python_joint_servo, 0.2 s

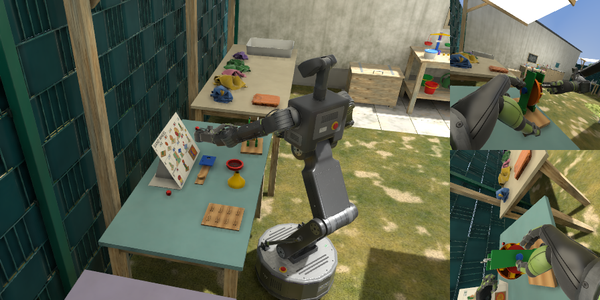R joints 26 43 -79 124 141 61 20, 427 -55 146, 65 76 0, 66 -56 -50, 33, tips 15 23 124, 24 71 126, 7 71 125, -10 40 66, -22 39 59. L joints 53 31 -56 32 -35 95 123, 493 189 142, -53 -74 -42, -61 68 -42, 96, tips 15 10 123, 23 -103 125, 6 -104 125, -10 -41 66, -21 -39 60. Torso joints 463. Base. Camera -1195 1392 1282, 71 -48 -52, -55 -84 2
right.servo_j([0.459, 0.757, -1.383, 2.156, 2.457, 1.070, 0.349])
right.gripper.move(0.033)
right.move_thumb(0.015, 0.023, 0.124)
right.move_index(0.024, 0.071, 0.126)
right.move_middle(0.007, 0.071, 0.125)
right.move_ring(-0.010, 0.040, 0.066)
right.move_little(-0.022, 0.039, 0.059)
left.servo_j([0.917, 0.536, -0.971, 0.551, -0.607, 1.659, 2.141])
left.gripper.move(0.096)
left.move_thumb(0.015, 0.010, 0.123)
left.move_index(0.023, -0.103, 0.125)
left.move_middle(0.006, -0.104, 0.125)
left.move_ring(-0.010, -0.041, 0.066)
left.move_little(-0.021, -0.039, 0.060)
torso.move(0.463)
base.move(0.000, 0.000, 0.000)

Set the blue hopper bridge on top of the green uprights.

left.servo_j([0.953, 0.554, -1.017, 0.538, -0.699, 1.769, 1.938])
left.move_little(-0.020, -0.039, 0.060)
